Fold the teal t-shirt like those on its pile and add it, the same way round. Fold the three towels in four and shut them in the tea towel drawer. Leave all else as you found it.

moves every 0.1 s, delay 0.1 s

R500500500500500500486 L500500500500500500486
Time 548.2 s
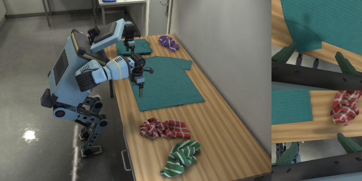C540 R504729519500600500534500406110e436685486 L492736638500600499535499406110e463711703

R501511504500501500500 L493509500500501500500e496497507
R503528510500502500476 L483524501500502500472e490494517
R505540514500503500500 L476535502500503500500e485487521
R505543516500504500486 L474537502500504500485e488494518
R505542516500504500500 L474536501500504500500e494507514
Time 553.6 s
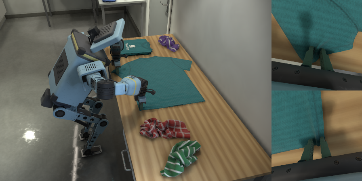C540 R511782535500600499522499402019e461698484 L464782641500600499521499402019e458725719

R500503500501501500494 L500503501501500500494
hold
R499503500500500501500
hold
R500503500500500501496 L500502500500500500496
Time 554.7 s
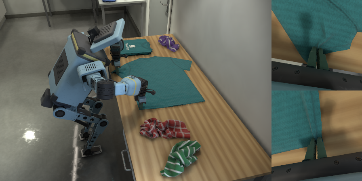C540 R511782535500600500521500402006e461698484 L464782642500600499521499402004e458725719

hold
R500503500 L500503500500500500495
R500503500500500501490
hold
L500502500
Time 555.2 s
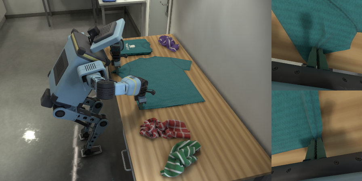C540 R511782535500600500521500402004e461698484 L464782642501600499521499402004e458725719

hold
L500503501
R500502500
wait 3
R500496500500500501500 L502490501501500500500
R501490501500500502500 L504477502
R502486501500500503500 L506471502501500499500
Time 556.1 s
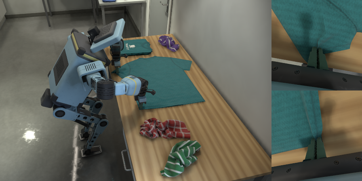C540 R511781535499600500521500402004e461698484 L464781642500600500521500402003e458724719

R503486501499500503500 L507471502501500498500
R504486501499500503500 L510471502
R505486501499500503500 L512472503501500499500
R507487501499500503500 L515473504501500498500
R508488502499500503500 L518475504e496484500
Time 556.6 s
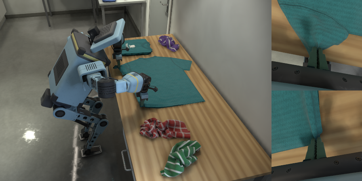C540 R513774535494600499521500402004e462697485 L469765643503600501521501402003e456716719

R509489502 L520477505500500498500
R510489502500500502500 L521478505
R511489502499500503500 L522479505500500498500
R511491503499500503500 L523481506500500498500
R512492503499500502500 L525484507501500498500
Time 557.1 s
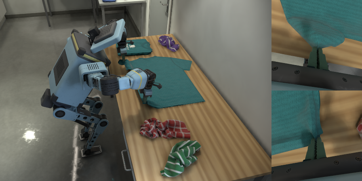C540 R518767536489599498521501402004e467694489 L480753645506600502521500402003e455709718

R512492503499500502500 L526486506501500498500
R512493503499501503500 L527487506
R513494503 L528487507500500498500
R514495503500500502500 L528489507500500498500
R514496503500500502500 L528492507501500498500e503495493
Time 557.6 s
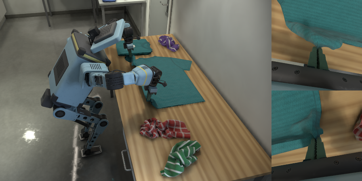C540 R524763538484599497521500402004e473691495 L492746648508600502521501402003e456707715

R514497503499500503500 L530494507501500498500e504495491
R514497503 L530495507500500498500
R514499503499500502500 L530498508500500498500
R515498504499500502500 L530498508500500498500
R514500503499500503500 L530500507501500498500
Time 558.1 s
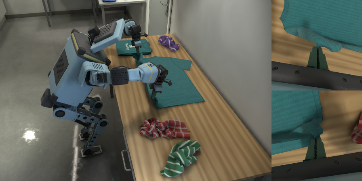C540 R532761539480598496521500402004e480689502 L510742652511599503521501402003e458706710

R514501503 L530502508501500498500
R514502503499500502500 L530504507500500498500
R513502503499500502500 L527504507500500498500
R508502502 L517503505
hold
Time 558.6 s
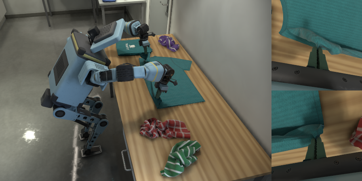C540 R539762541475597495521500402004e487689510 L524743655513599503521500402003e462708703

R500499500500500500500
hold
hold
hold
hold
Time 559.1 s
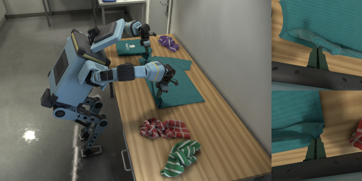C540 R540762541475597495521500402004e488689510 L527744656515599504521501402003e462708703

hold
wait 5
R505502500500500501500 L511502502500500499500
R509503501499500502500 L521505505500500498500
R512504502499500503500 L525508506500500498500
R512504503499500503500 L523509505500500497500
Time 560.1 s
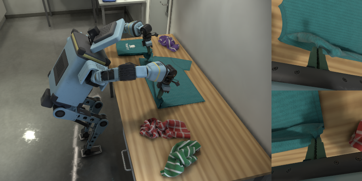C540 R543763541473596494521500402004e490690512 L533745657516599504521500402003e464708700

R510505502499500502500e512510509 L522510505
R509506502499500502500e511512506 L521512505501500498500
R510507502499500502500 L521514505501500498500
R510507502499500502500 L520515505
R508508503499500502500 L519516505500500498500
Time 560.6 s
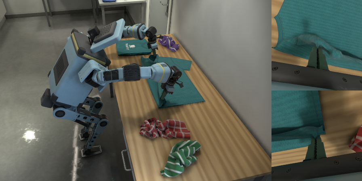C540 R549766543468595493521500402004e496695518 L544752659519598504521500402003e467712693

R507508502500500502500e510511507 L518516505
R507509502500500502500e510513506 L517518504501500498500
R507510501499500502500e509513506 L515519504
R506510501499500502500 L513521504500499498500
R505510501499500502500 L512522503500500498500
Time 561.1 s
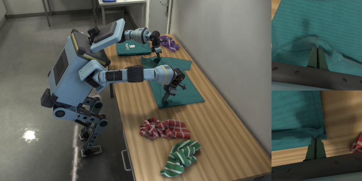C540 R553770544464593492521500402004e501700522 L553762661521598505521500402003e470717686

R504511501499500502500 L511522503501500498500
R504511501499500502500 L510521502
R503507500 L506513502
R501502500 L502504500500500499500
R499500500500500500500
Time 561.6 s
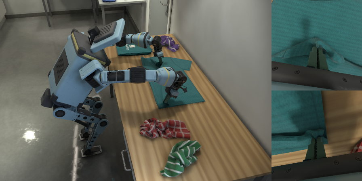C540 R555775544461592491521500402004e505705526 L558771662523597506521500402003e471723681

hold
L500500500
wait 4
R495495498 L490492497
R489491497 L480483495
R486488497 L475478495
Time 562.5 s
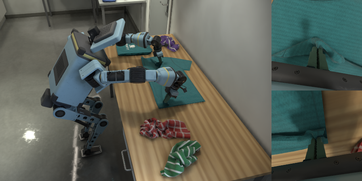C540 R554775544461592491521500402004e504704525 L556770661524597506521500402003e470722684

R486489497 L475479495
R486490496 L476481494
R486491496 L475482494
R485492496 L474482494500500501500
R484493496 L473483494
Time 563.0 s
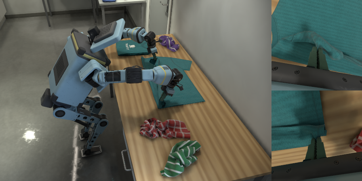C540 R546769542461592491521500402004e499699518 L543759659525597505521500402003e466716699

R484494496 L473485493
R484496496 L473486493
R484497496 L472488493
R485497496 L472489493
R485499496501500497500 L471492493499500504500
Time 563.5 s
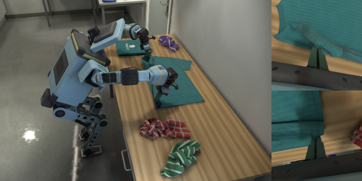C540 R538766540461592491521500402004e493696510 L530751656524597505521500402003e462711707

R486501496502500494500 L469495492498500508500e495495506
R487503497503500491500 L467498491497500511500e496495504
R487504497503500490500 L467501491497500512500e498499503
R487506497502500489500 L466502492497500512500
R488505497502500490500 L469502492497500511500
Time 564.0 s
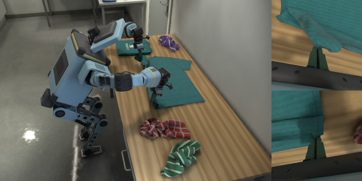C540 R530767539473596494521500402004e483698498 L511748652511599502521500402003e459709711

R493503499502500494500 L480501495498500507500
hold
R500501500
hold
hold
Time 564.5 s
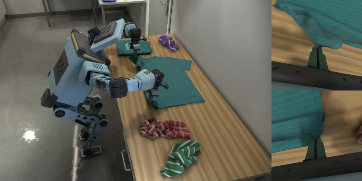C540 R526769538482598497521500402004e477702492 L503749650500600500522500402003e459710712

hold
hold
hold
hold
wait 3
R507500502 L511502503
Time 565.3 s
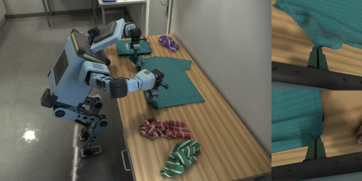C540 R526769538482598497521500402004e477702492 L503749650500600500521500402003e459710712

R514500503 L522504506
R517500504 L527506507
R516500504500500499500 L527506506
R515501504 L526506506
R516502504 L525508506
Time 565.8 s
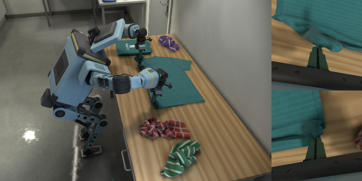C540 R534769540482598496521500402004e482699496 L515751653500600500521500402003e461712708

R516504504 L524511506
R515505504 L523513506
R515506503 L522514505
R514506503 L521515505
R512506502499500502500 L519515504
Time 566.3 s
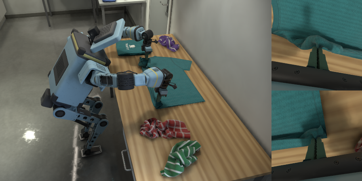C540 R542771541483598497521500402004e488698503 L527758655500600500521500402003e465715701

R509506502498500505500 L516515504500500500500
R506507501497500510500 L512514503500500501500
R504507501496500513500 L510513503
R502506500496500515500 L508513502499501501500
R501506500496500515500 L507513502499501502500
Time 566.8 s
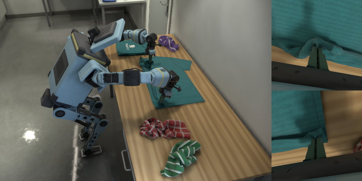C540 R546775542467594493521500402004e496700513 L534766657498600500521500402003e468719695

R501506500496500515500 L507513501
R501505500496500515500 L507513501500500501500
R501505500496500515500 L507513502500500501500
R501505500496500514500 L506512502500500502500
R501504501497500509500 L504507501
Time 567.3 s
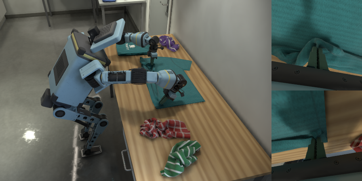C540 R546777542442580487521500402004e507708528 L538773658495600499521500402003e470723689

hold
hold
L499500500
R500500499500500500500
hold
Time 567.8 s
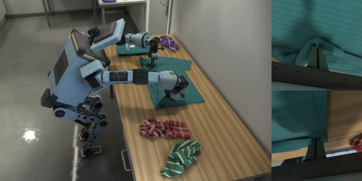C540 R547778542438577486521500402004e510713532 L538774658494600499521500402003e470724687

hold
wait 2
R494495499 L491488498
R488489498 L482477496
R485485497 L477472495
R486486496 L476473494
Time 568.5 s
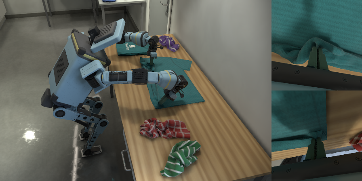C540 R544776542438577486521500402004e508710529 L535769657495600499521500402003e469722692

R486488496 L476476494
R485489496 L475478494
R485490497 L472481493e491487517
R485492497 L470483493
R485493496 L469486492
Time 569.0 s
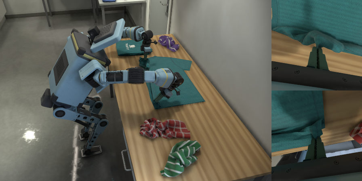C540 R536769540438577486521499402004e502703521 L521757654495600499521500402003e465715702

R484494496 L469489492e488484515
R484495496 L469492492e488482513
R484497496e490494488 L468495492
R484499496e490495488 L468500492500500501500
R484500496e491497487 L468505492
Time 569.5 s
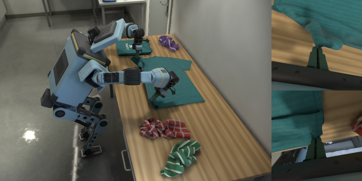C540 R528766538438577486521499402004e496699514 L504751650495600499521500402003e459708710

R485502496e491499487 L468509492
R485504495e491500487 L468512492
R484505495 L469514492
R484504496 L469515492
R485506496 L471517493
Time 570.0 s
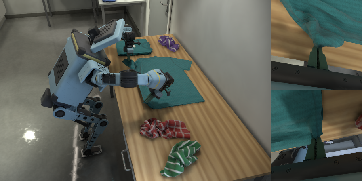C540 R519768536438577486521499402004e491699507 L487756647495600499521500402003e456709716

R485508496 L472518493
R485508496 L473520493
R486509496 L475522493
R487509496 L478521494
R489509497501500500500 L481519495
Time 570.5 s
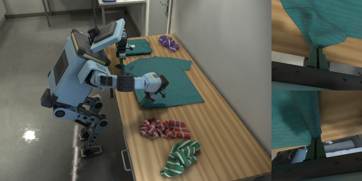C540 R511772534438577486521499402004e487701501 L472766643495600499521500402003e456714719

R492509497502500495500 L485517496
R496508498503500489500 L489513497500500499500e503511498
R498506500504500485500 L492510498501500499500e503508498
R500506500504500485500 L495508499501500499500
R501505500503500485500 L497507499500500499500
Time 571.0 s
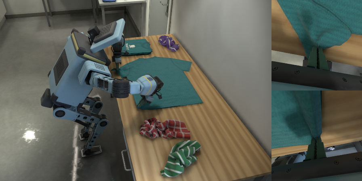C540 R507776533449585489521500402004e480705492 L464774641496600499521500402003e457718719

R502505500503500485500 L498507499500500499500
R502504500504500485500 L497507499500500499500
R501504500504500486500 L497506499501500498500
R501504500503500488500 L498505499
R502503501502500490500 L498504499
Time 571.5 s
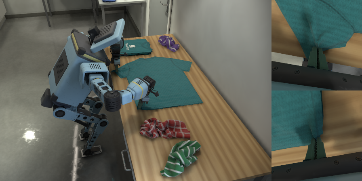C540 R508779533475597495521500402004e468720481 L462778641498600500521500402003e457720718

R502503502502500491500 L499504500
R500503500502500491500 L499504500500500499500
R500503500502500488500e486532500 L497505500
R501503499502500489500 L497505499500500499500
R501501499501500494500
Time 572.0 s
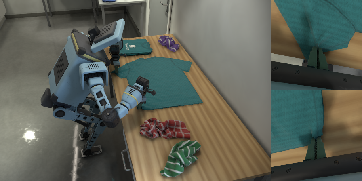C540 R508780534494600499522500402004e463751480 L461780641500600500521500402003e458721718

hold
R500500500
hold
R500497500501498500533e499495498 L500497500500496500533
R500490500501494500500e500485496 L501490499500489500500
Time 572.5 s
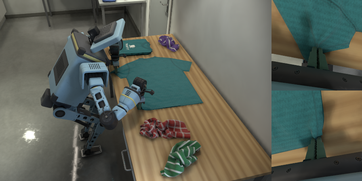C540 R509781534500600500522500402004e462755480 L461781640500600500522500402003e458721718

R500484499500490500500e501480495 L501485499500484500500
R501483499500488499500e502480497 L501484498500482500500
R501487500500488500500e502483497 L501488498500481500500
R501493500500487500500e501491498 L501493498500481500500
R501498500500486500500 L501497498500481500500
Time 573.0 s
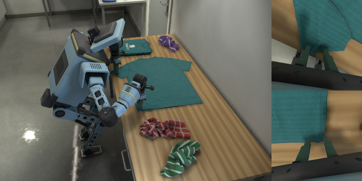C540 R509774533500600500540500408037e462746478 L462774640500600500550500414036e457716717

R501499500500485500500 L501499498500481500500
R500499500500486500500 L501500498500481500500
R500500500500486500500 L501500498500481500500
R500500500500486500500 L501499498500481500500e500493496
R501500499500486500500 L500499499500481500500
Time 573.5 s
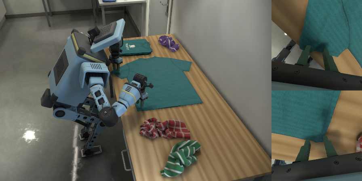C540 R509773533500600500563500423037e462745478 L462774639500600500578500437036e458715716

R501500499500486500500 L500499499500482499500
R501500500500486500500 L500500499500482499500
R500499500500486500500 L501500498500481500500
R500499500500486500500 L501499498500481500500
R501500500500486500500 L501499498500481500500
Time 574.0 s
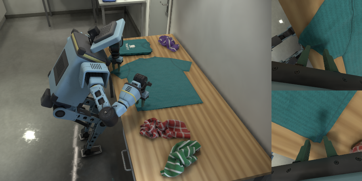C540 R509773533500600500581500442037e462745478 L463773638500600500595500468036e458712715

R501500500500486500500 L500499498500481500500
R501499500500486500500 L501500499500481500500
R500499499500486500500 L501499499500481500500e499493498
R500500499500486500500 L501499498500481500500
R500500500500486500500 L501499498500481500500
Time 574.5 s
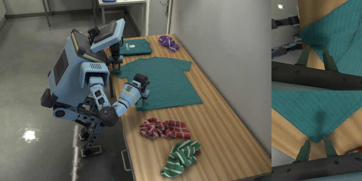C540 R510772533500600500594500466037e462745478 L463773637500600500600500503036e458710714

R501500500500486500500 L501500499500482500500
R501499500500486500500 L501500499500482500500
R500500500500486500497 L500499498500481500497
R500500500500486500497 L500499498500481499500
R501500500500486500500 L501499498500481499500e499493497
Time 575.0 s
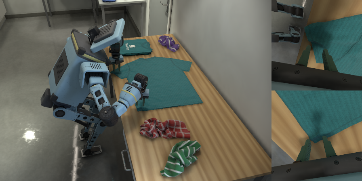C540 R510773533500600500600500492034e462744478 L463773636500600500593500538033e458708713

R501499499500486500500 L501500498500481500500
R500500499500486500500 L501499498500481500500
R500500500500486500500 L500499498500481500500
R500500500500488500500 L500500499500485500500
hold
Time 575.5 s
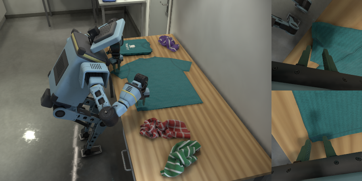C540 R510772533499600500598500518034e463745478 L463772635500600500574500567033e457705711

L500500500500498500500
hold
hold
R500505500 L501505501
R500511500 L502511503
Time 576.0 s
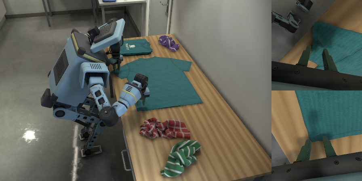C540 R510772532500600500598500521034e463745478 L463772635500600500571500570033e457704711

R500514499 L502514504
R499513499e495503499 L502514503e501505501
R499513499e495500498 L503514503e501504501
R500512499e495502498 L502513503
R500508499e498501500 L501508502
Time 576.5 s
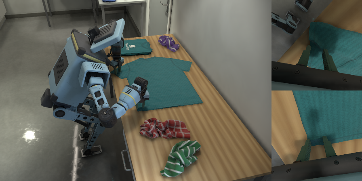C540 R510780532499600500598501520034e460747478 L465780637500600500571500570033e458707712

Re499500500
hold
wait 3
R500501500 L500501500
R500502500 L500502500
R500503500 L500503500
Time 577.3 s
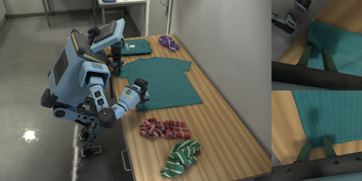C540 R510781532499600500598500520034e460748477 L465781637500600500571500570033e458708712

R500503500 L500503500
R500503500 L500503500
R500503500 L501502500
L501503500
R500503500
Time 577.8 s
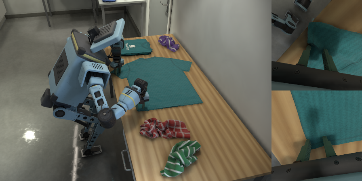C540 R510782532500600500598500520034e459748477 L465782637500600500571500570033e459709712

hold
R500503500500500501495 L501502500500500500495
R501504500 L501502501
R502503500500500500495 L502503502500500500494
R502503500 L502502502
R502503500500500501496 L502502502500500500497
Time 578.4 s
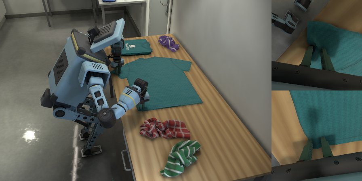C540 R511782532500600501598500520024e460748478 L465783637500600500571501570023e458710712

R502503501 L502503502
R502503501499500501496 L502503502501500500495
R503503500 L502502502
R503503500500500500495 L502503502500500500495
R503503501 L503503503
